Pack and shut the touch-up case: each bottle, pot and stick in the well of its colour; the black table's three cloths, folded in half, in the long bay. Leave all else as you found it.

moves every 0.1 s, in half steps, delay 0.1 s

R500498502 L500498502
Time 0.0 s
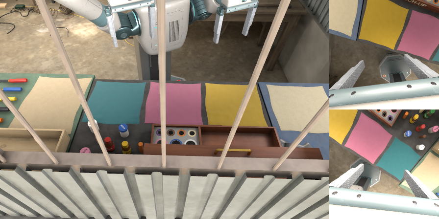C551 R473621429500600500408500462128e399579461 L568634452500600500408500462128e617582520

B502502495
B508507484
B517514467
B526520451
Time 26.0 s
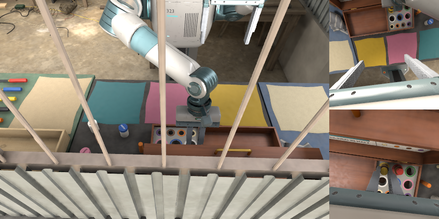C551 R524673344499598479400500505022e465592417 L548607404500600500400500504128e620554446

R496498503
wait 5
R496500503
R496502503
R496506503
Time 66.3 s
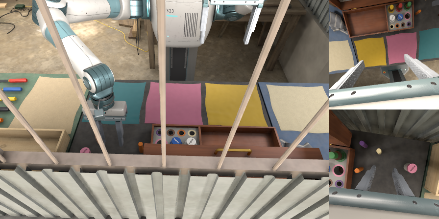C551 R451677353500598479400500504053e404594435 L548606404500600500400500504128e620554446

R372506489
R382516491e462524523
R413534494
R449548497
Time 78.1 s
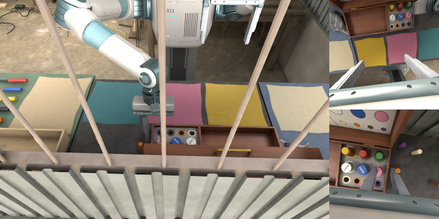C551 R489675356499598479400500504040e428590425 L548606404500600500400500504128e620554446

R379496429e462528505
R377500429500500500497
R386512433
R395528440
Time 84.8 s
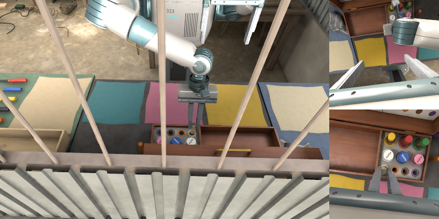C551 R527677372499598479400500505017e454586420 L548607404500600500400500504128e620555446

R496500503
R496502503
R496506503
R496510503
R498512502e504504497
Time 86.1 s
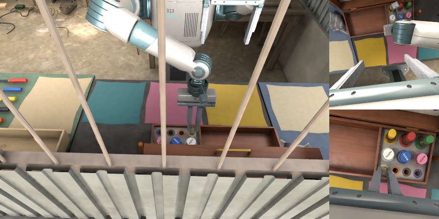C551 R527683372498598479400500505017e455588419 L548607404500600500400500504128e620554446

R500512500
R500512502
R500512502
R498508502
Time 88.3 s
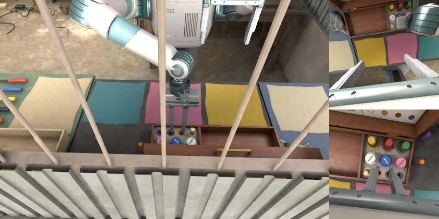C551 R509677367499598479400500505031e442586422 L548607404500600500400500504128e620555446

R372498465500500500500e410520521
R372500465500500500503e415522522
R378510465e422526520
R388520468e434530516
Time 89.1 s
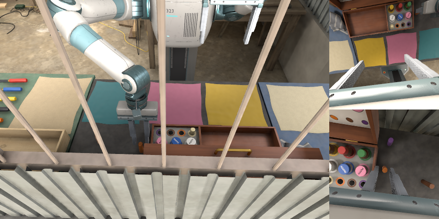C551 R478683357499598479400500505034e419593428 L548606404500600500400500504128e620554446

R498524502
R500512502
hold
hold
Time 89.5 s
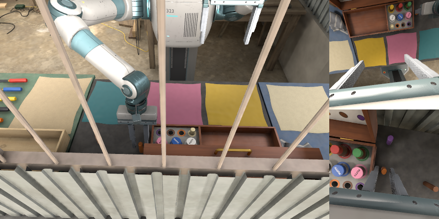C551 R477687357499598479400500505034e418595427 L548607404500600500400500504128e620554446

hold
hold
R500498502500498500497
hold
R500498502500500500497
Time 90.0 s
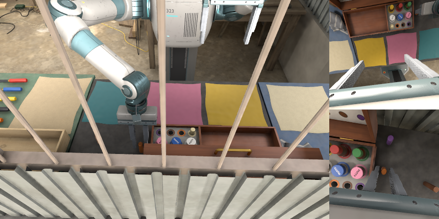C551 R477687357499598479400500504031e418595427 L548607404500600500400500504128e620554446

hold
R500496502500500500497
hold
R500496502500500500497
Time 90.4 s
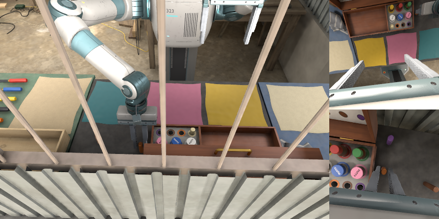C551 R477687357499598479400500504025e418595427 L548607404500600500400500504128e620554446

hold
R500498502498500500497
hold
R500498502500500500497
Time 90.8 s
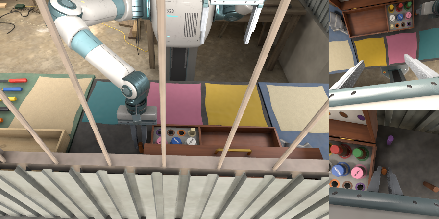C551 R477687357499598479400500504019e418595427 L548607404500600500400500504128e620554446

R498498502500500500500
R498498502500500500497
hold
R500498502500500500497
hold
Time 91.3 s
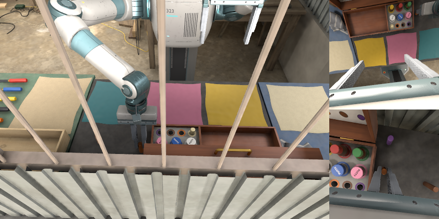C551 R477687357499598479400500504017e418595427 L548607404500600500400500504128e620554446

hold
R500488502
R500476502
R500452502
R501430504
R509406506
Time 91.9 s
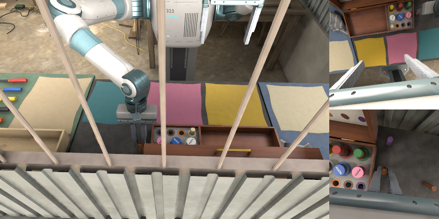C551 R477684357499598479400500504017e418594427 L548607404500600500400500504128e620554446

R522392510
R551406521e534452506
R581432532e552456497
R606462544e569464487
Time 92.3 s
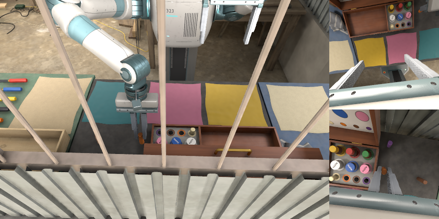C551 R480670358499598479400500504017e419588430 L548606404500600500400500504128e620554446

R618482547e578472482
R623494551e582480481
R623500551e586484480
R619512549e585492478
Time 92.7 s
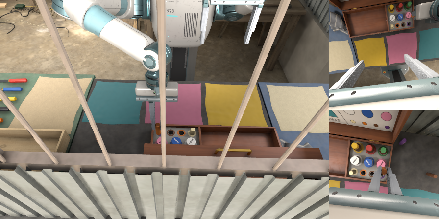C551 R496666364499598479400500504017e430582428 L548607404500600500400500504128e620554446

R608526545e581502477
R581544534e563516476
R551556521e543526478
R525554512
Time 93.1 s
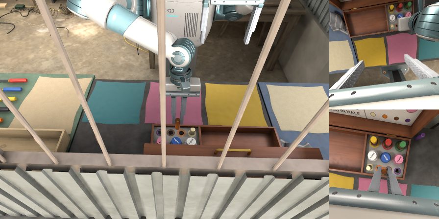C551 R513669371498598479400499504017e442581425 L548606404500600500400500504128e620554446

R509544506
R503526504
hold
hold
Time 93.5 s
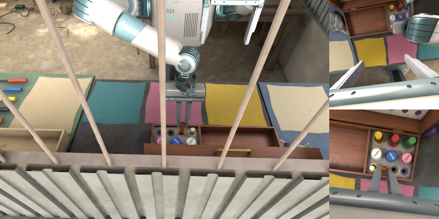C551 R517676372499598479400500504017e445584423 L548607404500600500400500504128e620555446

hold
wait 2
R496500503
R496504503
R496508503
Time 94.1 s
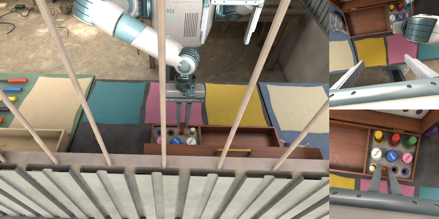C551 R517677372499598479400500504017e445584422 L548607404500600500400500504128e620555446

R496510503
R498512502
R498512502
R498512502
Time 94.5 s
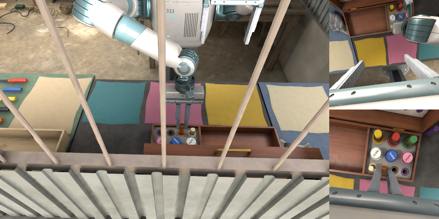C551 R516679372499598479400500504017e445585422 L548607404500600500400500504128e620555446

R498512500
R498512500
R500512502
R500512502
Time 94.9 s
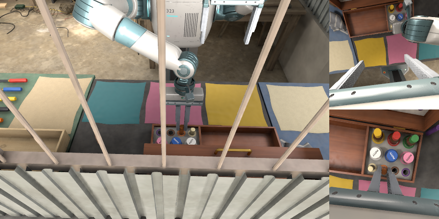C551 R516681372499598479400500504017e445586422 L548607404500600500400500504128e620555446

R500512502
R498512502
R498512502
R498512502
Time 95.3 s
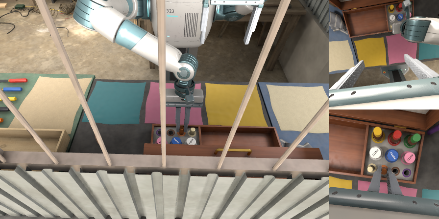C551 R516683372499598479400500504017e445587421 L548607404500600500400500504128e620555446

R500512502
R500512502
R500510502
hold
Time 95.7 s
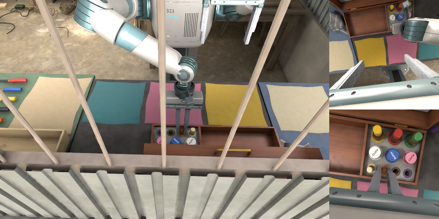C551 R516686372499598479400500504017e445589420 L548607404500600500400500504128e620555446

hold
hold
hold
R498498502500500500497
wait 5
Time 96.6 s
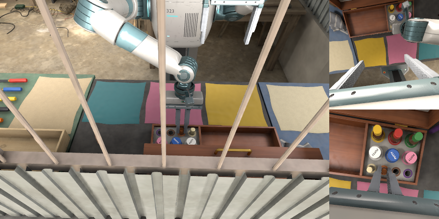C551 R516686372499598479400500504017e445589420 L548607404500600500400500504128e620555446

hold
hold
R500498502500500500508
hold
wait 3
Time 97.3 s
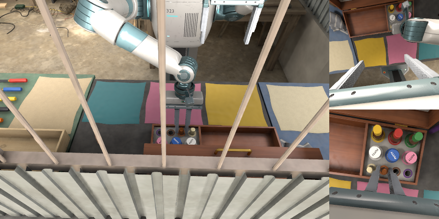C551 R516686372499598479400500504025e445589420 L548607404500600500400500504128e620555446

hold
R498488502
R496478503
R482458501
R462446501500500500503
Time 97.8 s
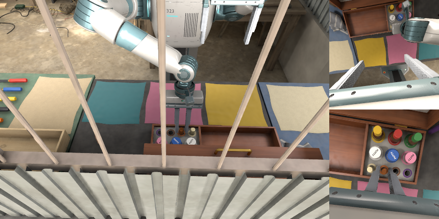C551 R516684372499598479400500504025e445588421 L548607404500600500400500504128e620555446

R424452498
R394468497
R369486496e392500534
R359496495e387504539
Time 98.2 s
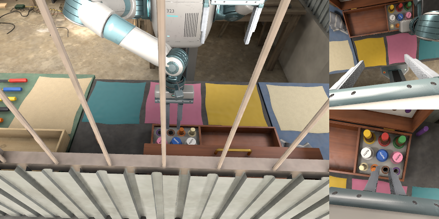C551 R505677372499598479400500504028e437585424 L548607404500600500400500504128e620555446

R355498494500502500500e388508543
R357498496500502500503e390514545
R357498494e393518548
R357500496500500500500e397522549
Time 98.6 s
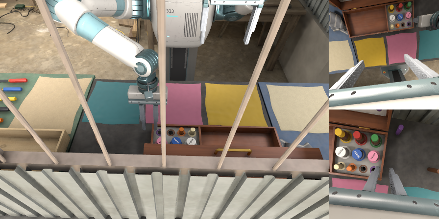C551 R483677370499598479400500505031e419586430 L548607404500600500400500504128e620555446

R357500496e402524553
R355500496500500500503e408524553
R355500496
R357500494
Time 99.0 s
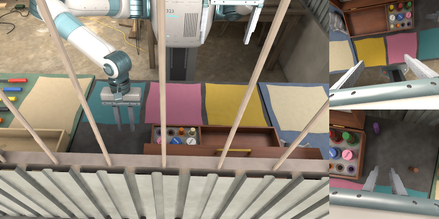C551 R461678369500598479400501505034e403589439 L548607404500600500400500504128e620555446

R359504495
R369514496
R402534498e456532528
R439552499
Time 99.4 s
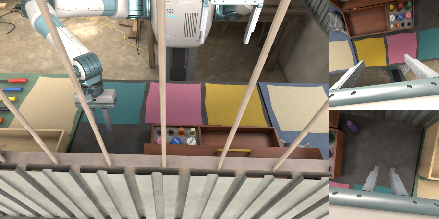C551 R440679368500598479400501505034e390594448 L548606404500600500400500504128e620555446

R474554501
R490544502
R498526500
R500512502
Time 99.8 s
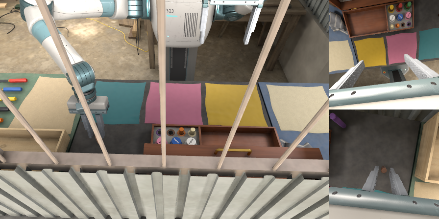C551 R434687368500598479400501505034e387598449 L548607404500600500400500504128e620554446

hold
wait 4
R502498502
R504498501
hold
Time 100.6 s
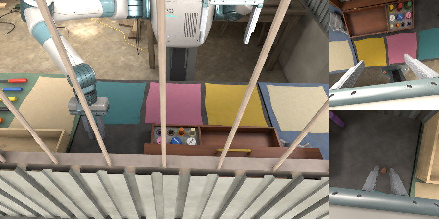C551 R434688368500598479400501505034e387599449 L548606404500600500400500504128e620554446

hold
hold
hold
R502496502500500500497
hold
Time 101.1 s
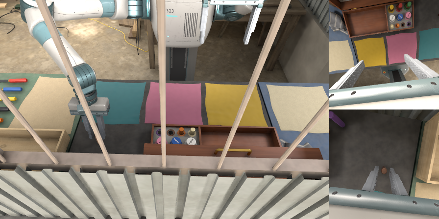C551 R435688368500598479400501505034e387599449 L548606404500600500400500504128e620554446

R502496502500500500497
hold
R500498502500500500497
hold
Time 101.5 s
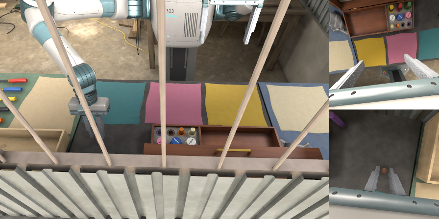C551 R435688368500598479400501505028e387599449 L548607404500600500400500504128e620554446

R500498502500500500497
hold
R500498502500500500497
hold
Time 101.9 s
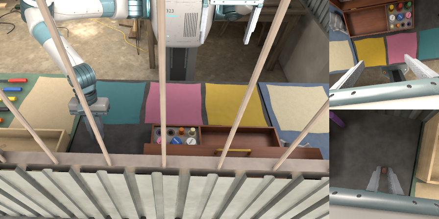C551 R435688368500598479400501505022e387599449 L548607404500600500400500504128e620554446

R502498502500500500497
hold
R502498502500500502497
hold
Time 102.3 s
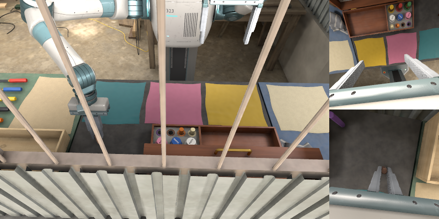C551 R435688368500598479400501505018e387599449 L548606404500600500400500504128e620554446

R500498502500500500497
hold
hold
R500498502500500500497
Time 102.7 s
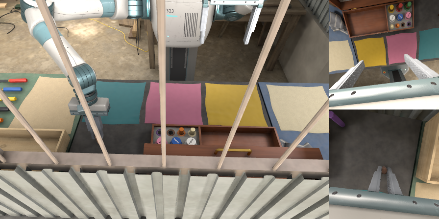C551 R435688368500598480400500505017e387599449 L548607404500600500400500504128e620554446

hold
hold
R502486502
R502472502
R502446502
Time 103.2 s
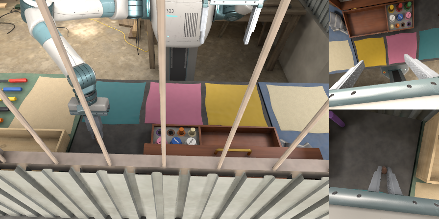C551 R435687368500598480400501505017e387599449 L548607404500600500400500504128e620554446

R505422503
R521404504e516454507
R544396506
R579418508
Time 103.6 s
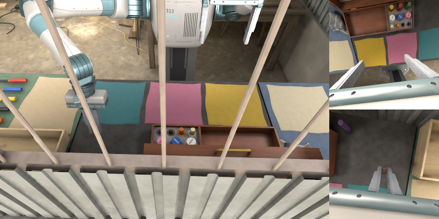C551 R436676368500598479400501505017e387595450 L548607404500600500400500504128e620554446

R607448509
R628476511500500502500e572464450
R638492511e581468444
R641496513e587470443
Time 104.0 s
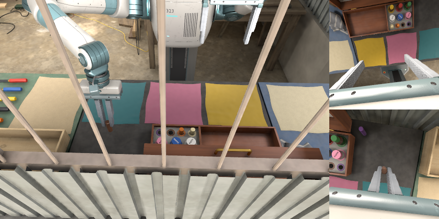C551 R451668369499598480400500505017e395588447 L548606404500600500400500504128e620555446

R643498512e592476445
R641498513e594480446
R643500512e600482447
R643500512
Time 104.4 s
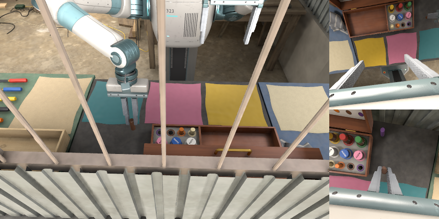C551 R473668371498598479400499505017e408583439 L548607404500600500400500504128e620555446

R643500512
R639506513498500500500
R630514513
R604532511e588510461
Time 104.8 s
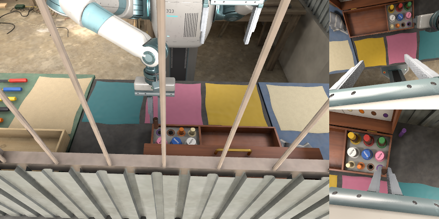C551 R494669372498598479400499505017e424581431 L548607404500600500400500504128e620555446

R572548507e565520468
R540552505e538524475
R519544503e519524482
R507526503e508516488
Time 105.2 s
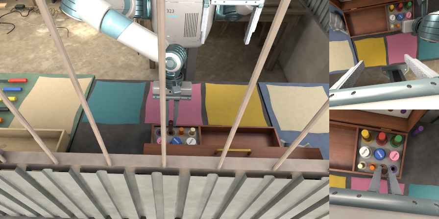C551 R506676373498598479400499505017e436582426 L548607404500600500400500504128e620555446

hold
hold
hold
hold
hold
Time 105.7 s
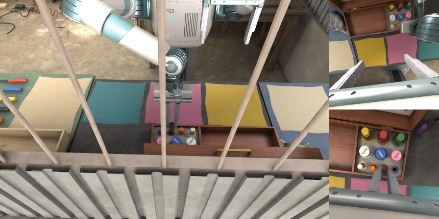C551 R507678373498598479400499505017e437584425 L548607404500600500400500504128e620554446

R498498502
R496500503
hold
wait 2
R498498502
